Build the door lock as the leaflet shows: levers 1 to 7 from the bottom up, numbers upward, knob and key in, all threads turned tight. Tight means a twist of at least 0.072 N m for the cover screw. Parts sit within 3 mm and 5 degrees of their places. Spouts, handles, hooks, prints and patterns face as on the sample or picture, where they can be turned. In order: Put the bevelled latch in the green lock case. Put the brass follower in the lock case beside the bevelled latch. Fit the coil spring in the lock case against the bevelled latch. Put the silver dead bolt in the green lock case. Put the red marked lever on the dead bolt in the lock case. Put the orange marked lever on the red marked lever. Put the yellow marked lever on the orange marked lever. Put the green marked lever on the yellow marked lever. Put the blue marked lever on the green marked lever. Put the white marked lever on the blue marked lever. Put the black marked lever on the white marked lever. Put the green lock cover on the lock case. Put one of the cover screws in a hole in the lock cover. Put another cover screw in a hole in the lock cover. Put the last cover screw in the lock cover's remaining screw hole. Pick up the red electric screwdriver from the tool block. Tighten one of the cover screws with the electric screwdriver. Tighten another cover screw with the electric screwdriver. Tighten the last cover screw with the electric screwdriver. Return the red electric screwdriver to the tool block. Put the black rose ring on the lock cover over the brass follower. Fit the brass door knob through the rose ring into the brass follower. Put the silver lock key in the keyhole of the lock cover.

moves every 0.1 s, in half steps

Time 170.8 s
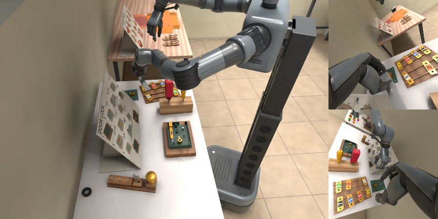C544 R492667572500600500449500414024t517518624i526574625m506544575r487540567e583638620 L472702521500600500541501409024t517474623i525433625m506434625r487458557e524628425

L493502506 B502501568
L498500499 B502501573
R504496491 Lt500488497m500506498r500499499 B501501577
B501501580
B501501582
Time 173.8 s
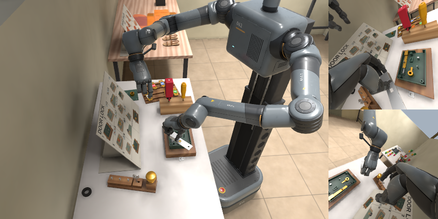C544 R483667450500600500530500405024t517518624i526574625m506544575r487540567e510638550 L516710428499600500572501431024t516474623i525433625m506433625r486457556e610633378

L530528608501552498500e454516520
L528528609499552498500
L525528607500552500500
L527530607502552499500
L527528600502550499500
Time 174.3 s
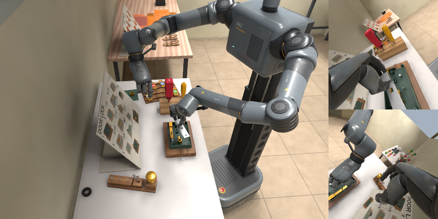C544 R483667450500600500530500405024t517518624i526574625m506544575r487540567e510638550 L523718458501600501530501405024t516474623i525433625m506433625r486457556e596640386

L523532585500542500500
L517536564500532500500
L510534535500516500500
L503530512500504500500
L500518500t502488497i500506498
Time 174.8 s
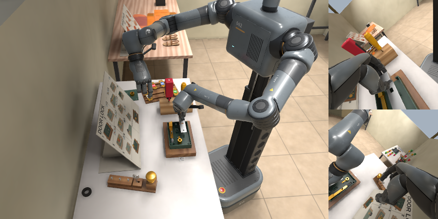C544 R483667450500600500530500405024t517518624i526574625m506544575r487540567e510638550 L527728472501600501506501400024t516474623i525433625m506433625r486457556e588647395

hold
hold
L500498500
hold
hold
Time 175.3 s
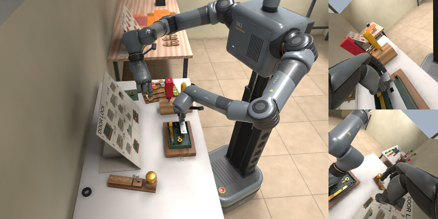C544 R483667450500600500530500405024t517518624i526574625m506544575r487540567e510638550 L527728472501600501506501400024t517474623i525433624m506433625r486457556e589648395

L501498498
hold
hold
hold
L503504497498502501500
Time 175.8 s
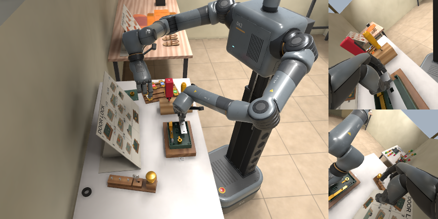C544 R483667450500600500530500405024t517518624i526574625m506544575r487540567e510638550 L527728472501600501506501400024t517474623i525433624m506433625r486457556e589648395

L505510494499504502500
L505510494499504502500
L505506496499504502500
hold
L502500499
hold
